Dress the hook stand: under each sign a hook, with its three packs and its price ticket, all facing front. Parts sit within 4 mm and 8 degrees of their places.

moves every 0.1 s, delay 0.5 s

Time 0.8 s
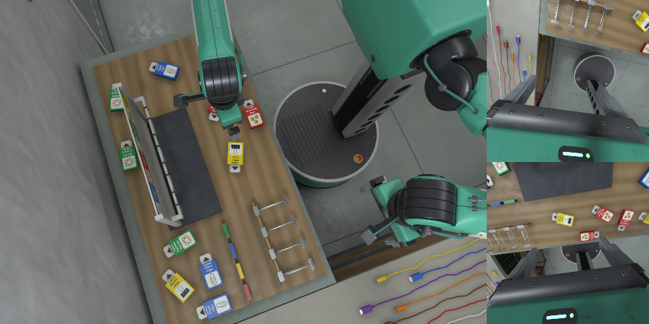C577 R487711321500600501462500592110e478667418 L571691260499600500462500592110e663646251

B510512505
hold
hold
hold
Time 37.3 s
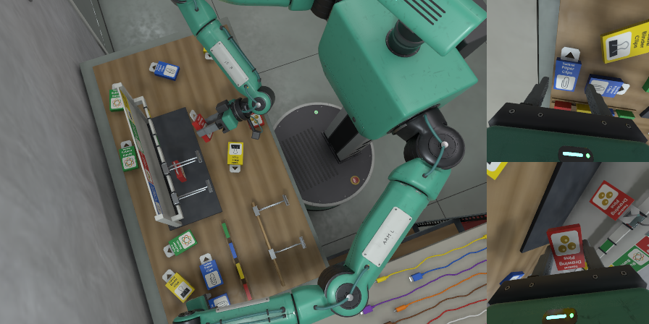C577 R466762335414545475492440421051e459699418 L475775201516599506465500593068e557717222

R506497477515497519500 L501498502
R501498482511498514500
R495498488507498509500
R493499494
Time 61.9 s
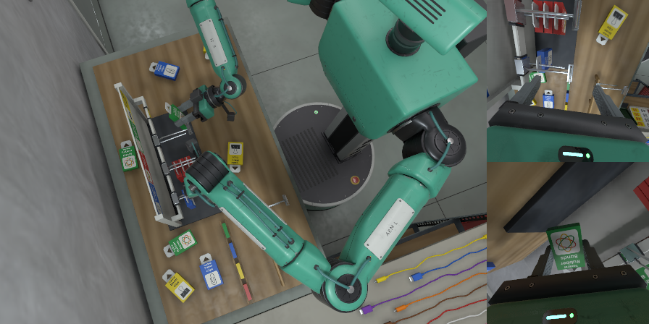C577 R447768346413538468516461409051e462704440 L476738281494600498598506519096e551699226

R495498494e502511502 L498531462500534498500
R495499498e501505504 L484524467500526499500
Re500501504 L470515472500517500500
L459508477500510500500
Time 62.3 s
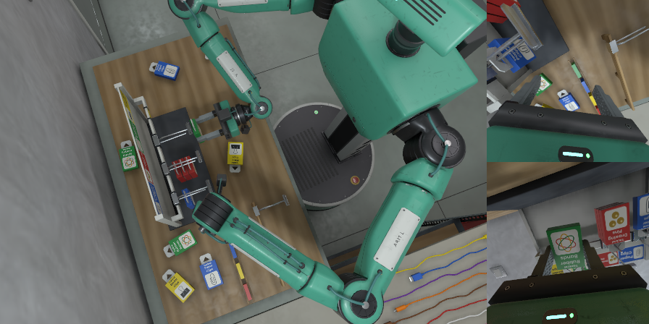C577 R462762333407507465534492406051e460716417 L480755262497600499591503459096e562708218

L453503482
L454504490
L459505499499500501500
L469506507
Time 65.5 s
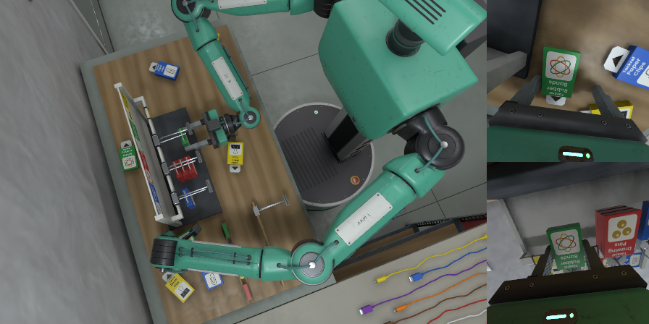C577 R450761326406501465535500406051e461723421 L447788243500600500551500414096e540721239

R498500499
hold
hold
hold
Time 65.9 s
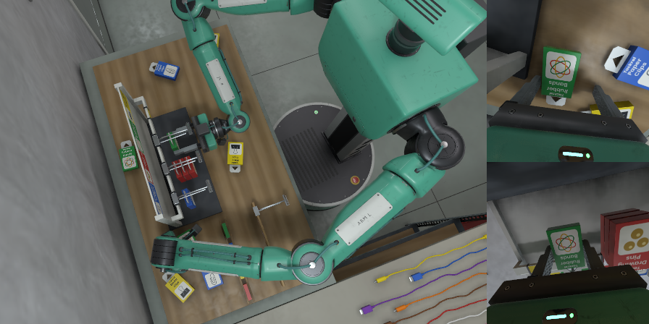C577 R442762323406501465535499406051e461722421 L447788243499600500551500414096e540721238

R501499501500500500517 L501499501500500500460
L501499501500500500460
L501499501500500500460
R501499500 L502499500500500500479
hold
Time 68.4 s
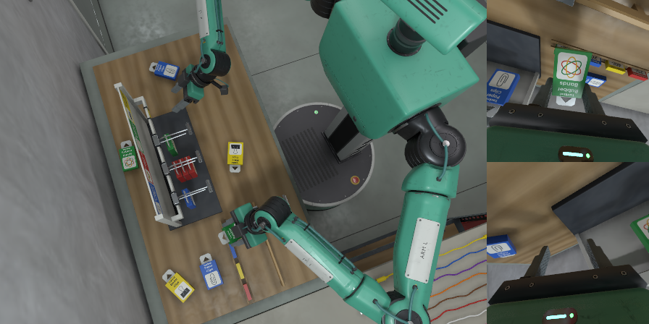C577 R441773367438575477509478403068e475707469 L489763257445581479543507410051e589714207

R496502523505505486500 L477492560491502519500
R499500512503503492500 L479492561491502519500
R501499504 L479491560491501519500
L479492556491500518500e456508556
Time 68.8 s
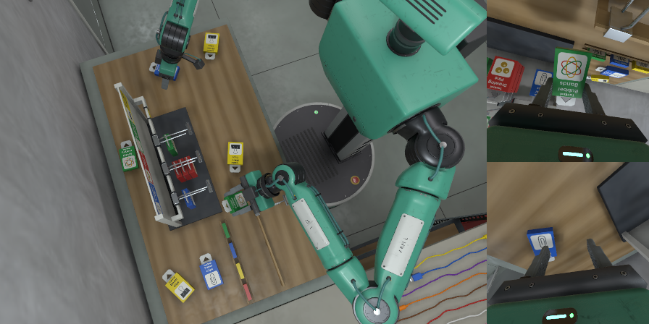C577 R433777390477597492483488402068e481703478 L487760280424559471539506408051e573723215

L478493550492501516500
L479494538494501512500
L481496522496501508500
L485497510497500505500
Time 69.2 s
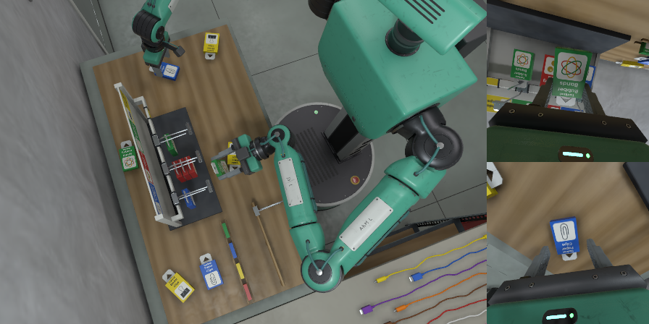C577 R429778401500600499473499404068e480703477 L476757307411532467536504407051e547733235

L490498501499500502500
L495499498
hold
hold
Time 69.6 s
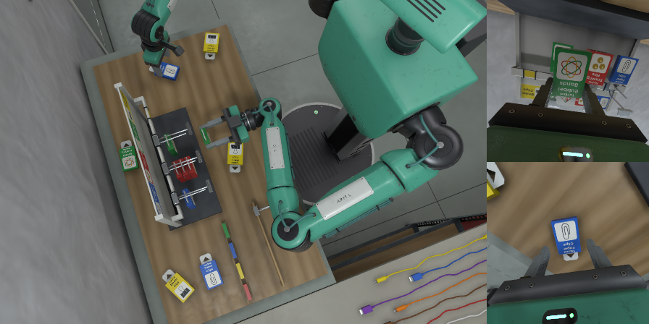C577 R429779401500600500473500404068e480702477 L466754328407507465535501406051e532736258

hold
hold
hold
L502499498
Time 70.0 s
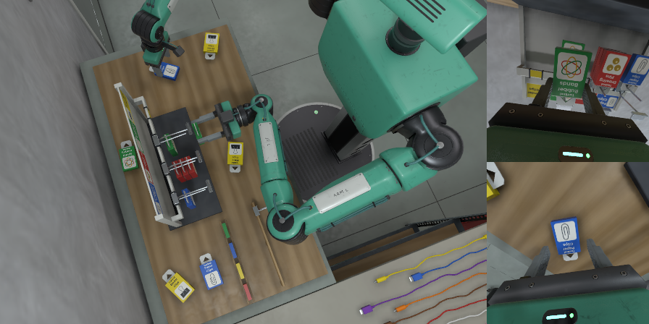C577 R430778401500600500473500404068e480702477 L461754331406502465535500406051e530736261

hold
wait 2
R502502500500501500500 L496498498499500501500
R502508500 L492498495498501501500
R502515500500501501500 L492498495498501500500
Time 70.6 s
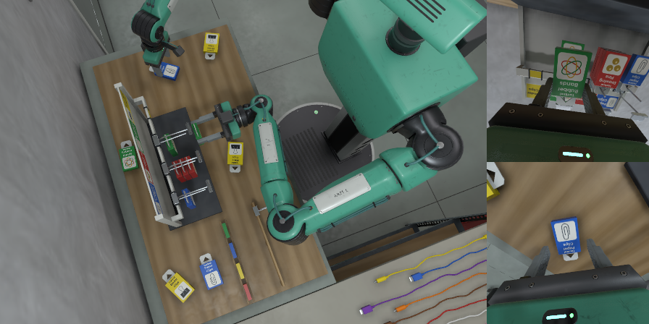C577 R430778401500600500473500404068e480702477 L461754330406502465535500406051e530736261

R503520499501501501500 L493499496498501500500
R502519499 L493499497
R501517500e496502495 L493499496
R501511500 L493499496
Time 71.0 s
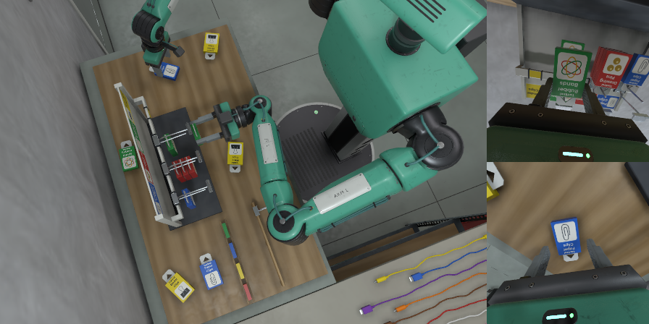C577 R430779401500600500472500404068e480702477 L459754330406501465535500406051e530735261

R502505499 L492499495
R502501499 L488500494
L485501494
L484501494e498496502
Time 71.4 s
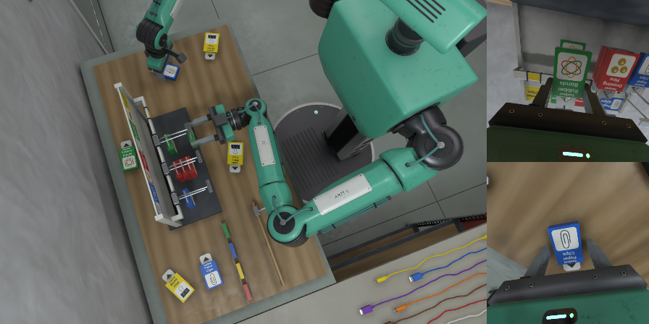C577 R430788401500600501471501404068e479705476 L455754328406500466534498406051e530734260

L485501493e498495501
L489501495
L495501497
hold
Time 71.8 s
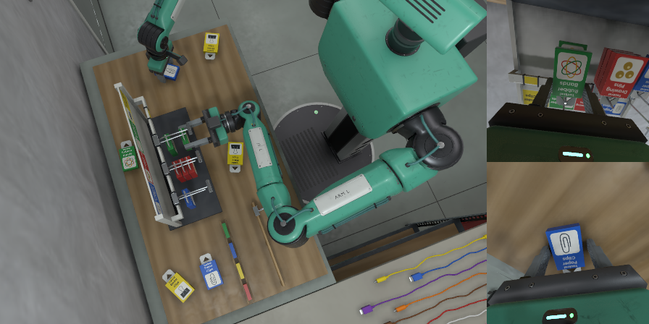C577 R430791401499600501471500404068e479705475 L450754326406500466534498406051e530733259

L501499499
hold
hold
R501499500500500500480 L502499500500500500517
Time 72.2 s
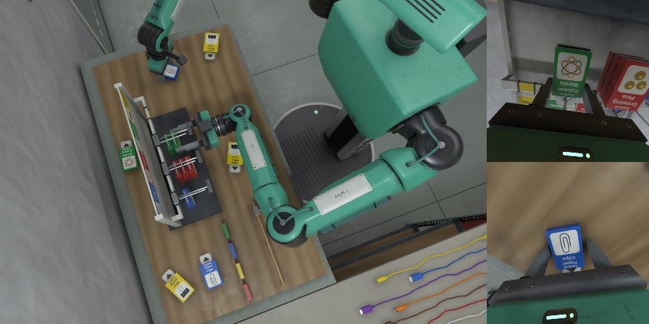C577 R430791401499600501471500404068e479705475 L444755324406500466534498406051e529732259

hold
hold
hold
R502498499
R502495499500500500496 L506499501
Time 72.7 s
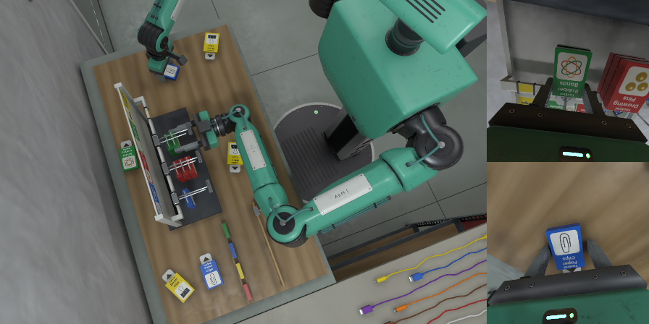C577 R430791401499600501471500404068e479705475 L444755324406500466534498406051e529732259

R502490499 L512498503
R504484494499499502500 L522496507
R508480487498498505500 L530492509
R513478476497496510500 L535487507502499500500
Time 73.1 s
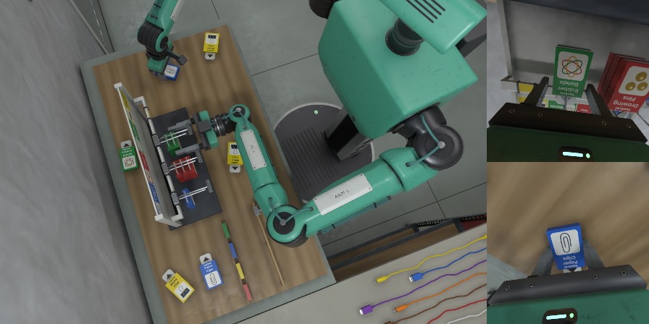C577 R430791401500600501471500404051e479705475 L444755324406500466534498406068e529732259

R518480465496494514500 L536485501506499498500
R524483454495493518500 L533490486512497494500
R527486447494492521500e489499484 L527499470518495491500e521509472
R528488444495491522500e484500475 L521512454524493488500e532513463
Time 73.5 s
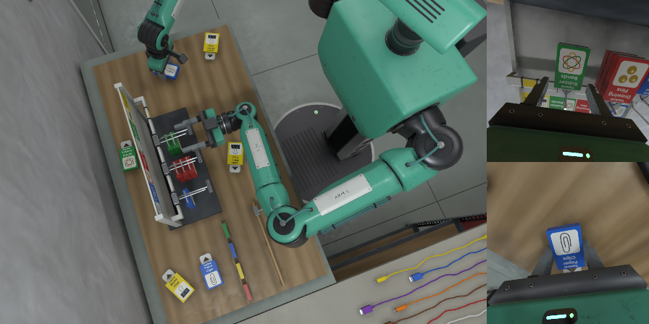C577 R431786399498600500472499404051e479704476 L450754326406500466534498406068e529733259

R528488444496491522500e478503466 L517521444528490486500
R528489443496491523500 L516526438529487485500
R526488443496492524500 L517526438529485485500
R525488443497493524500 L517526439528483485500
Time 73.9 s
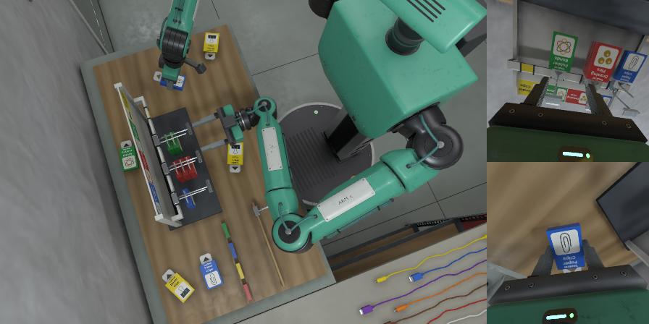C577 R439778383475596492483487402051e478703475 L465750324407511464537508407068e533734255

R525489443498493524500 L517525439526481485500
R525489442499493524500e484512420 L517524439524478484500
R526489442499494525500e490511416 L515522439522477484500
R527488442499495525500e498511413 L508518439521476484500
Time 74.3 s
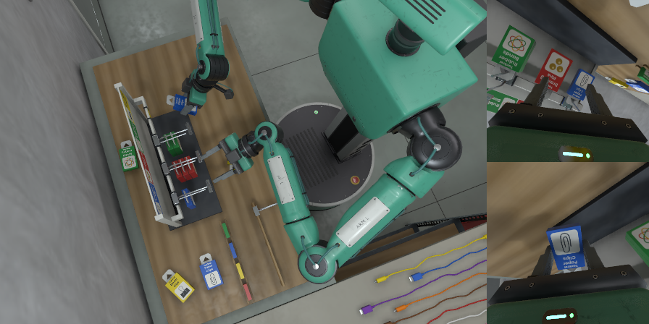C577 R451774358446582481502478402051e470704461 L472759299419545462555534424068e549741237

R527488443500496525500 L501513440519475483500
R527488443500497525500 L493507441517473482500
R526489444500497524500 L488503443514473482500
R522489449501497522500 L487500449511475484500
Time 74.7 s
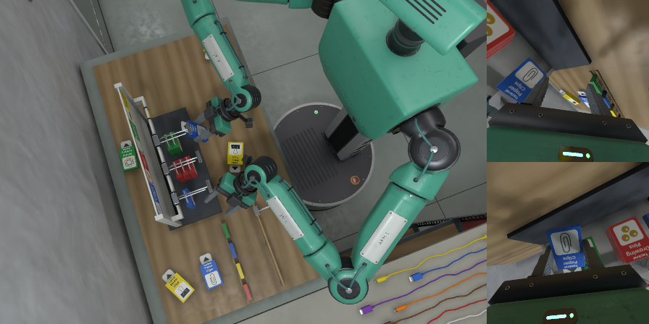C577 R461769333423557472520480404051e461710431 L478770273445576465582541460068e568745225

R515490457501498518500 L489499458507479486500
R507492468500499513500e517496464 L492499471504485489500
R500494479500500509500 L494498483502491493500
R495497489 L497498493500496497500
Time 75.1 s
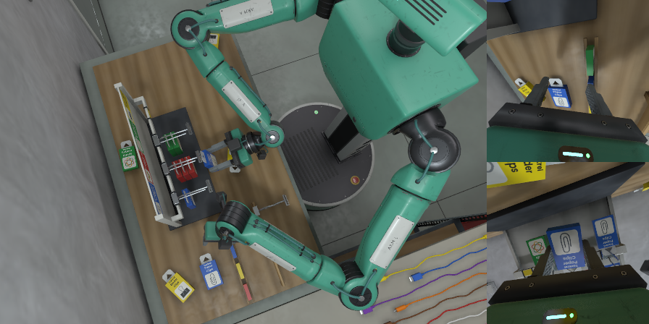C577 R473764307409525467531489406051e463714393 L477776245479595475597523506068e573744222

R494499496 L500498499
R496499500
hold
hold
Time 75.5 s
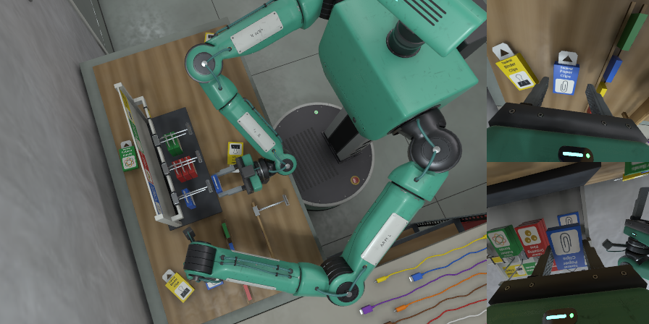C577 R478761289406502465535498406051e472715369 L473776228504599484594501534068e562739226

hold
hold
hold
R500499503 L499498503
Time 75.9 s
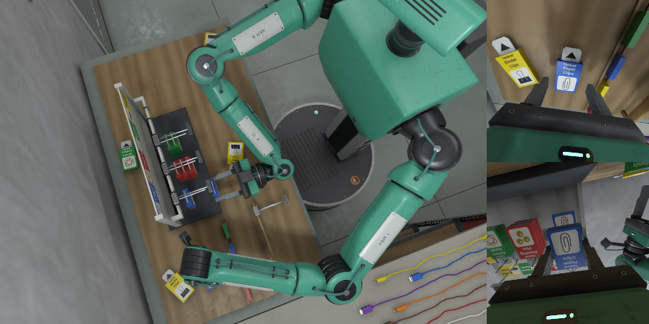C577 R476761287406501465535499406051e473714367 L472776227506599484593500536068e560738227

hold
R500499503500500501500
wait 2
R496499499 L501503501500499500500
R491499497 L501508500
R490500498 L502515499500499500500
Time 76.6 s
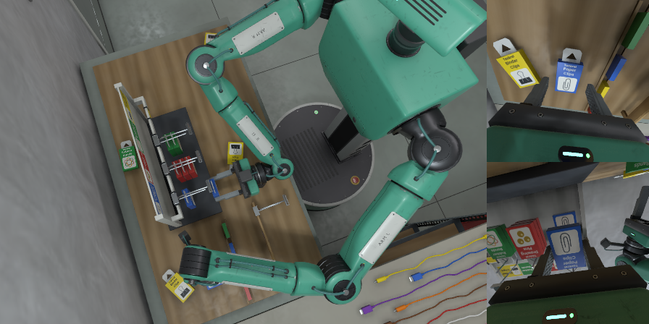C577 R476761287406501465535499406051e473714367 L472776228506599484593500536068e560738227

R492500498 L502520498500499500500
R492499498 L502520498
R490499497 L502516498
R487500497 L502510499
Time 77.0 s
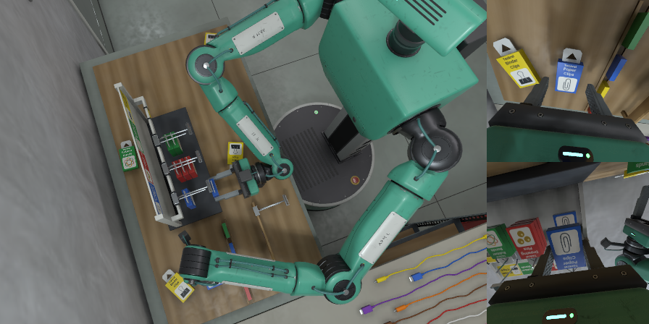C577 R475761287406500465535500406051e473714367 L472776228506599484593500536068e560738227

R485500496 L501505500
R484501495
R484501495
R488501497
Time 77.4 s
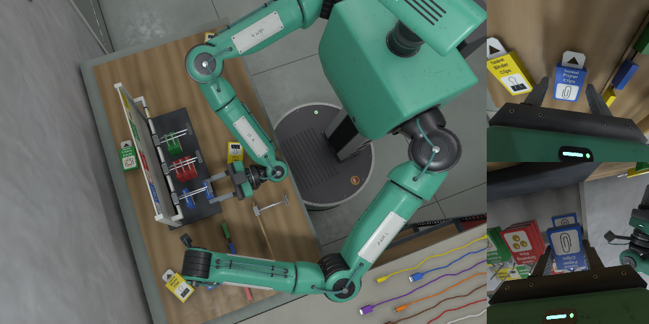C577 R471761286406500466534500406051e472714368 L472785226506599484593500537068e561741228

R494500499
R498500500
hold
hold
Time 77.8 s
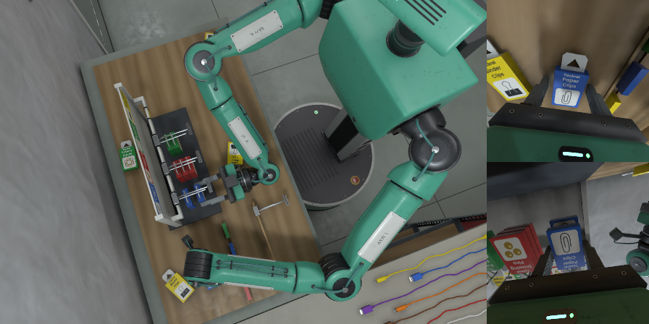C577 R464762283406500466534500406051e472713369 L473788226506599484593500537068e562742228

hold
R501499502499500500511 L501499501500500500480
hold
hold
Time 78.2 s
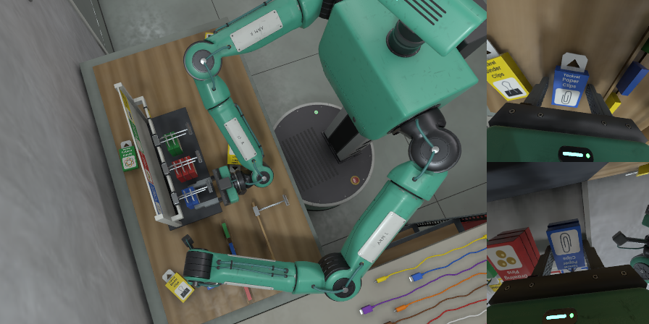C577 R460762282406500465535500406051e471714370 L473788226506599484593500537068e562742228

R500499501
R503499502 L501497502
R508499504 L501492502500500500496
R516499509501500499500 L500483503
R525499515502500497500e500499501 L499472506e493487498
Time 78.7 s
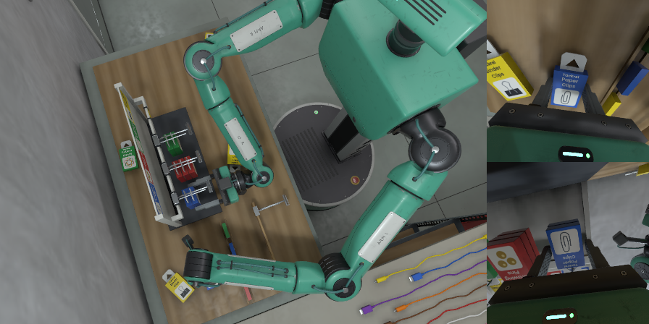C577 R461762282406500465535499406062e471714370 L473788225506599484593500537051e562743228

R531500524503500491500e496498507 L501463511e493482496
R534501534505500485500e491499518 L507455515e497474491
R528502543508500478500e485499532 L517455518499499500500e507466483
R518503550510500472500 L528460520499498501500e516463478
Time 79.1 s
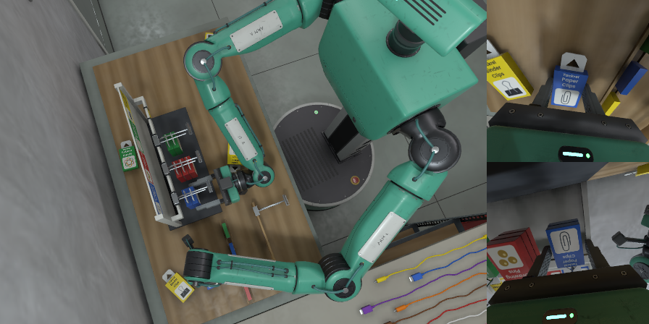C577 R462762282406500465535499406062e471714370 L473787226506599484593500537051e562742228

R505502555512501469500 L533472521497495503500e521468479
R494500557512501469500 L529484522493490506500e519474484
R487499558512500468500 L520493523489484510500e511483491
R483499559512500467500 L510498525486479515500e500489498
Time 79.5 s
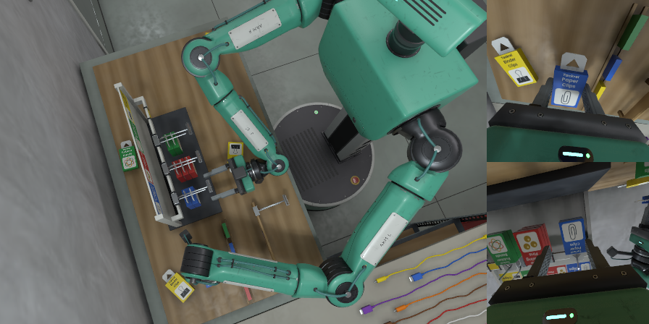C577 R474763292407514465535499406062e470713374 L474772229506599484593500537051e561734225

R484498556511500469500 L502500526485477520500e492493503
R486497550509500472500 L497500526486478524500e490501505
R490496539507501478500 L496499526488479527500
R494497526505501486500 L496500526491482529500
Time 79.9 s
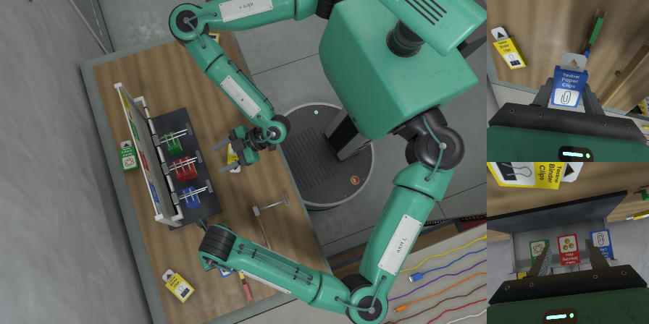C577 R478764314423557472534500406062e461710399 L486760238502598478589508545051e570720216

R497498514503500492500 L495499526495484532500
R499499505502500497500 L495499526498486534500
L496499527501488534500
L496498528505491535500
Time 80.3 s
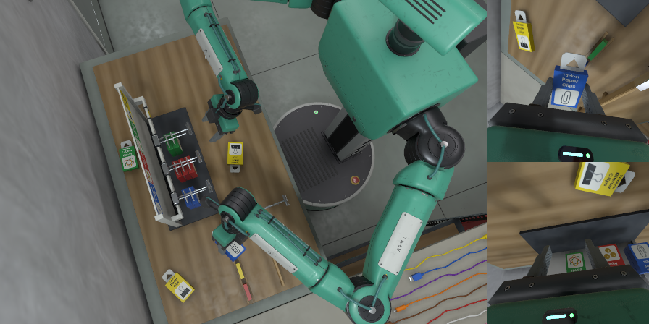C577 R471764338458589484535500406062e461704433 L488760249485589456563543565051e569717216

R501499501500500500500 L495498529508494536500e501524508
L495498530511497535500e504527508
L495498531515500535500e511535509
L496497531518502535500e515537509
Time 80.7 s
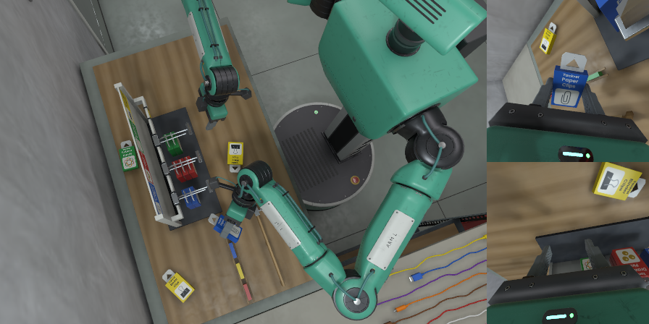C577 R469763346471595489535499406062e463703442 L485760260460571442518568571051e565726220

L495497528519503532500e515530507
L494498526520505528500e515525506
L491498520518506521500e513518504
L489498512513505515500e508511503
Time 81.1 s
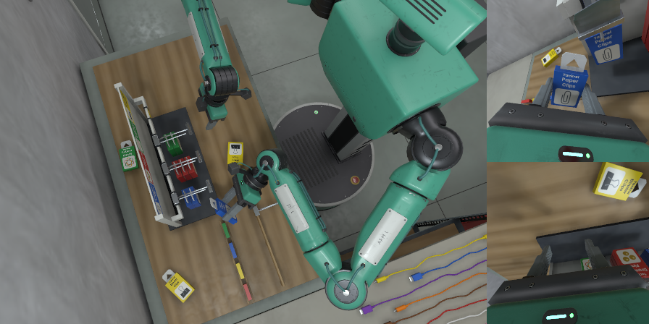C577 R469763346471595489534500406062e463703442 L483759273434550444477557578051e565737223

L489499504507503509500
L491499500503501504500
L494499498
hold
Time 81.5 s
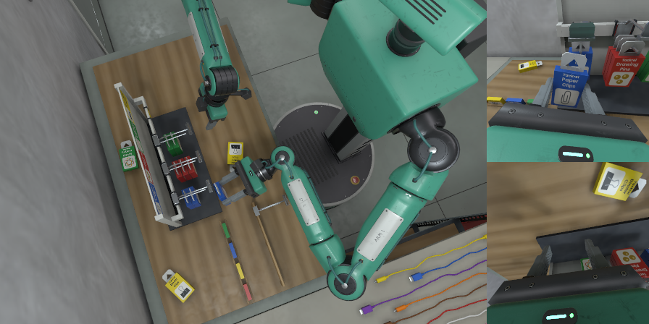C577 R469763346471595489534500406062e463703442 L480759285413527458462517591051e571751227

hold
hold
hold
hold
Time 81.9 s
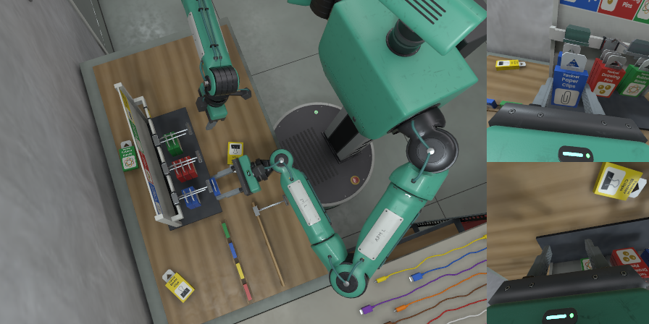C577 R469763346471595489534500406062e463703442 L475758288408518466465499594051e573754228

R501499499 L502499499
hold
R502499499
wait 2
L497500499
L493500497
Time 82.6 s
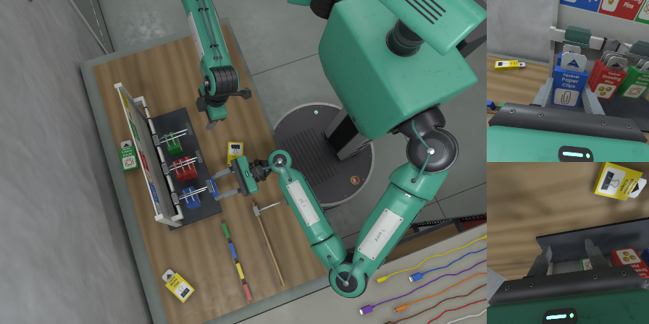C577 R469763346471595489534500406062e463703442 L475758288408519466465499594051e573754228

L492500497
L493500497
L493499497
L491500497
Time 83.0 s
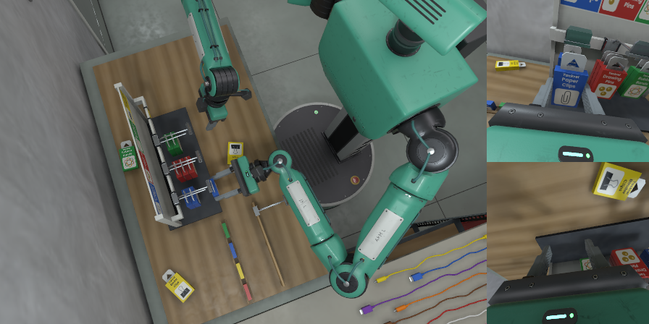C577 R469763345471595489534500406062e463703441 L475758288408519466465499594051e573754228

L489501496e495496501
L488502496e495496501
L491502496e496498501
L495501498e498499500
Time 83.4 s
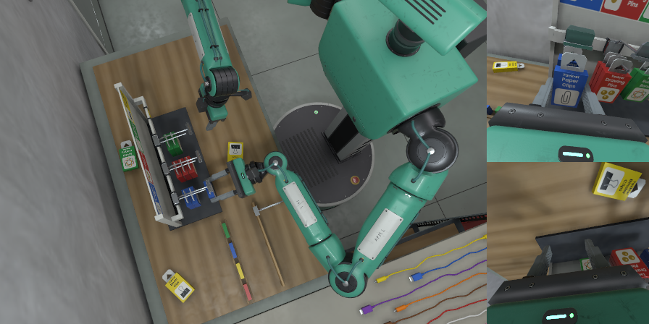C577 R469763345471595489534500406062e463703441 L471759286408519466465499594051e573754228

R501499500
hold
hold
L501499500500500501511
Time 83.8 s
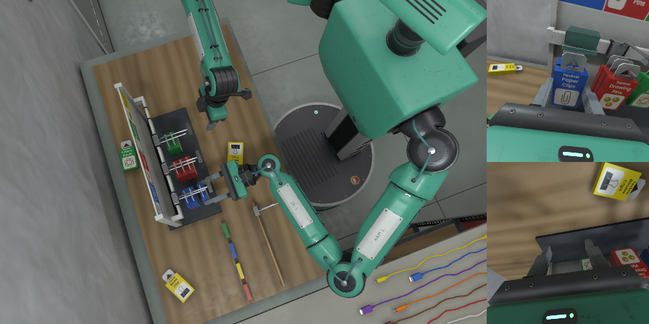C577 R469763345471595489534500406062e463703441 L466759284408518466465499594051e571753228

hold
L501500500500500500500
hold
L504499501
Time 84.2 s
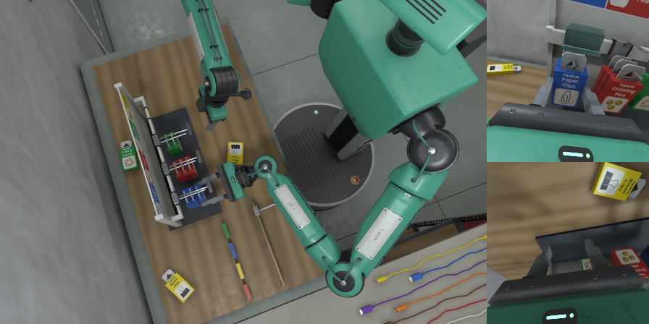C577 R469763345471595489534500406062e463703441 L464760284408519466465499594051e570752228

L508499503
L516500505501500497500
L525501508503500493500e504499497
L530503505505500487500e506494493
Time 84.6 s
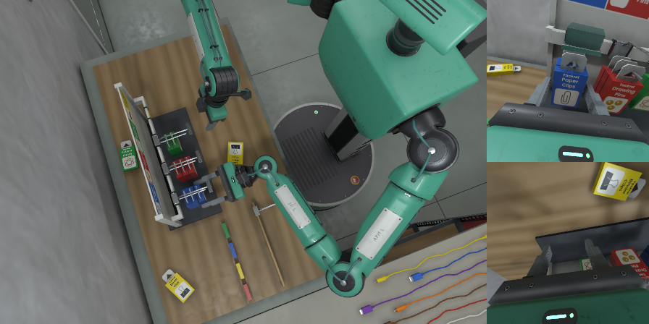C577 R469763345471595489534500406062e463703441 L464760284408518466465499594062e570753228

L531506496507500481500e509489489
L528510483509500475500e514482483
L522513470510500472500e517475479
L516514459510500470500
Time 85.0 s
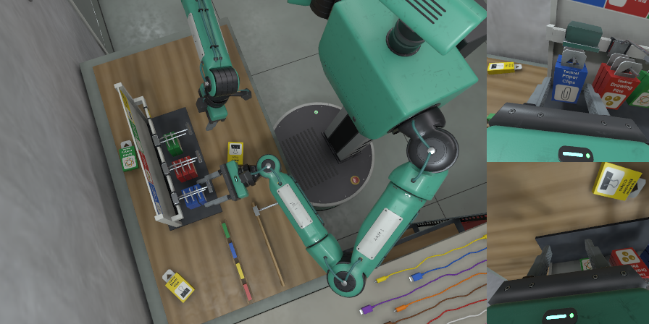C577 R469763345471595489534500406062e463703441 L468760285408520466465499594062e572753228

L513514454511500470500
L513513452512500470500
L513512451511500469500
L512510456510500472500
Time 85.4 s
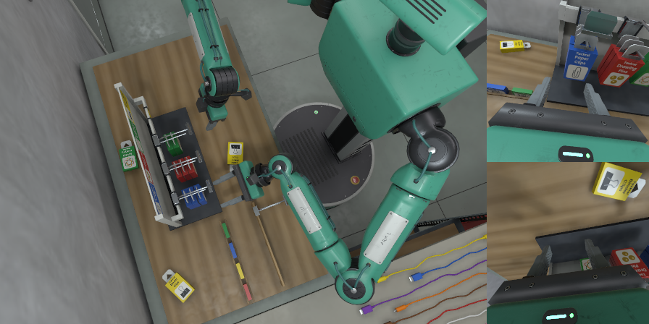C577 R469763345471595489534500406062e463703441 L480763283417547469465499594062e576749223

L511508462510500476500
L510506471508500481500e495489498
L507503482504500487500
L504501490502500493500
